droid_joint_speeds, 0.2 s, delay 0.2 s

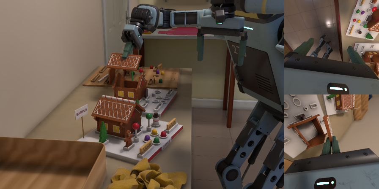R joints 103 57 -73 113 -100 54 -79, 561 -174 187, 50 52 -69, 48 50 72, 6. L joints 147 58 -100 118 -66 98 -80, 401 271 265, 0 0 -100, 64 -77 0, 110. Torso joints 434. Base. Camera 920 1105 501, -30 -89 -34, -95 32 -1

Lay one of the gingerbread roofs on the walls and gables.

[-0.32, 0.01, -0.07, -0.04, -0.14, -0.32, -0.19, 1.00, 0.00, 0.01, 0.00, 0.00, 0.00, 0.00, -0.01, 0.00, 0.000, 0.000, 0.000, 0.00]
